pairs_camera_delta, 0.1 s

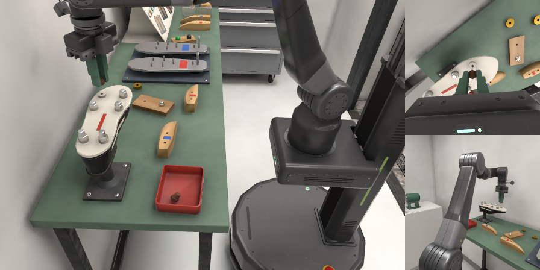R -243 -134 753, -3 76 65, 49 -55 67, 16. Base. Camera 595, 2 -76 -65

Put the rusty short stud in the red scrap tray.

position x=+34 y=+2 z=-33 rotation rx=-1.7 ry=-8.4 rz=-0.7 grip=-16 | base forward=+0 left=+0 turn_left=+0.0
